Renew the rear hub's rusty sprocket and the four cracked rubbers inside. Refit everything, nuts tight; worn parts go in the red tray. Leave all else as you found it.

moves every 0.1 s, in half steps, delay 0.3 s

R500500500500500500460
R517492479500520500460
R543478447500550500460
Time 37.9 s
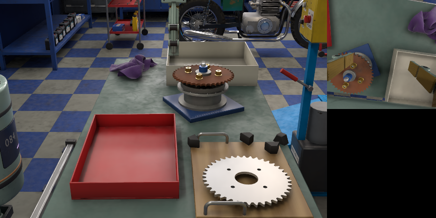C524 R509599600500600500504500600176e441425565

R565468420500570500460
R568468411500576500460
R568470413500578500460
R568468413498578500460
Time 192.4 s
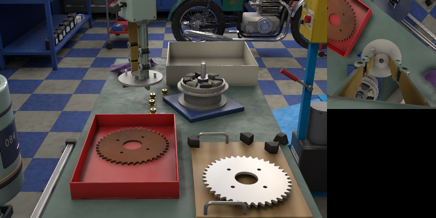C524 R476610565502600500457501590051e433417550

R491554497
R500536498500500502515
R500512500
R500502500
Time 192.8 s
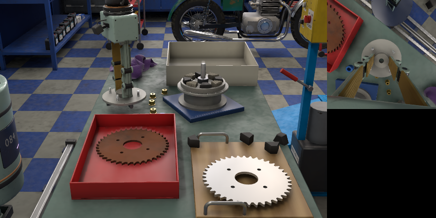C524 R466625564500600500456500590051e446426556

hold
hold
hold
R500474500
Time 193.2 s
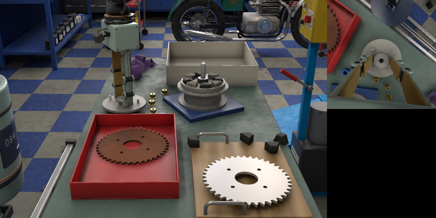C524 R467628564500600500456500590066e448427557

R502446500
R509428503500498500500
R527434508500496500466
R559446516500488502500
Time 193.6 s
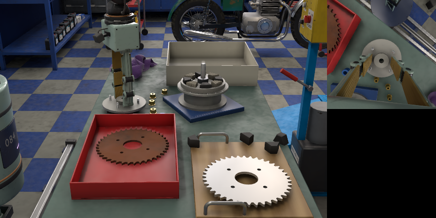C524 R467625564500600500456500590066e442423554

R584456520500482502500
R601464525498480500500
R605466527498480500500
R605466527500480498500
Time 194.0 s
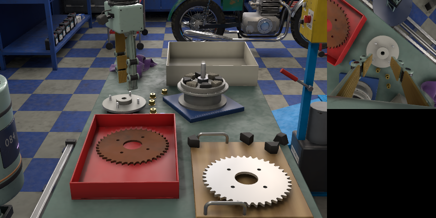C524 R472613565501600500453500588060e434418551

R607468527502480498500
R603466527502478498500
R605464525499480496500
R605468525499480496500
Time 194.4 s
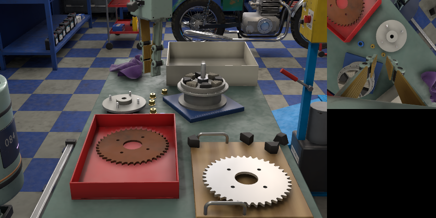C524 R493606571499600499441500580032e437419550

R597468526501480496500
R563482517
R525494506
hold
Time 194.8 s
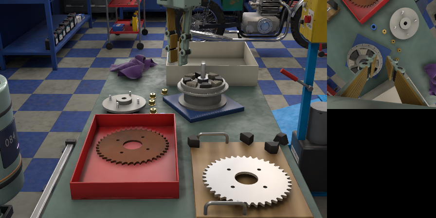C524 R514598576499600499429500571032e443423551

hold
R500528500
R500556500500498500500
R502572500
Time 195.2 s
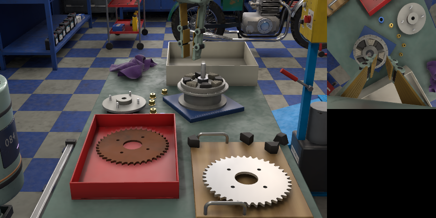C524 R522596578500600500426500567032e446425552

R500566500500500500500
R498548500
R498538500
R500518500
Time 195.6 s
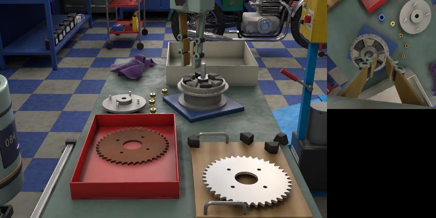C524 R522606578499600500425500566032e453430554

R500506500500500498482
R502502498
R502502498500500500500
hold
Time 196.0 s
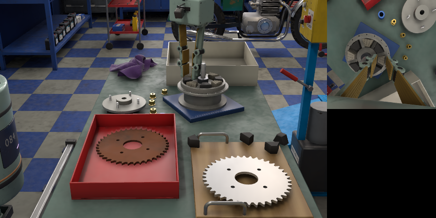C524 R522612578500600500425500567032e456433555

hold
hold
R502478500
R502454500
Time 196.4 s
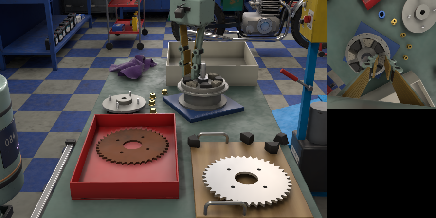C524 R522612578500600500425500567022e456433555

R498436500
R498438500
R500442500
R500440500
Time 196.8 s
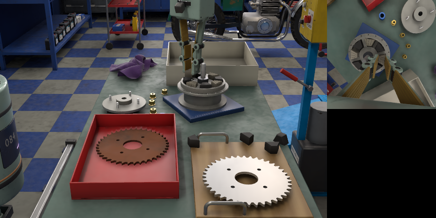C524 R522605578501600500425500567022e451429553

R500442498
R499444490500502500500
R492462461500514500500
R485482429500528502500
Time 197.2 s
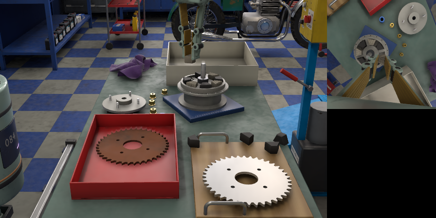C524 R522594578501600500425500567022e446424551

R480504404500538502500
R478516394500540502500
R478522390498540500500
R478524390496542501500
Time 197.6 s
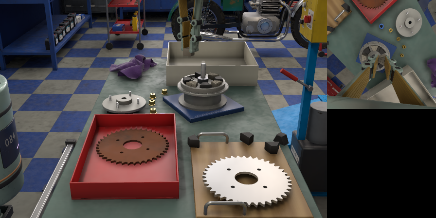C524 R520588565500600501438499578022e439419543

R476522390494542501500
R476522392494542501500
R478522392496540501500
R478522392496540501500
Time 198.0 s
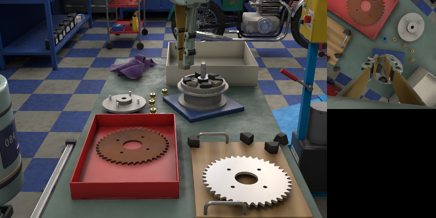C524 R515592543501600502463499593022e439418532

R478522390496542501500
R476522390496542501500
R478524390496542503500
R478524392496542503500
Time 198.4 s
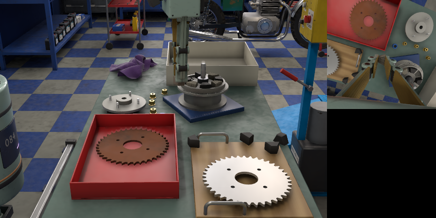C524 R510597521501600502491498600022e439417520

R478524390494542501500
R476522390494540501500
R478522390496540501500
R480524392496540501500
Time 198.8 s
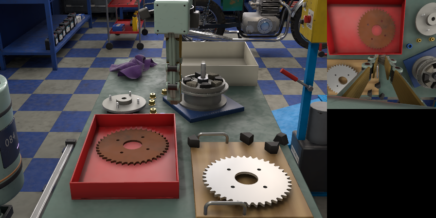C524 R506601501500600502518498598022e440418511

R478524390496542501500
R476522390494542501500
R478524390494542503500
R480528396494540503500
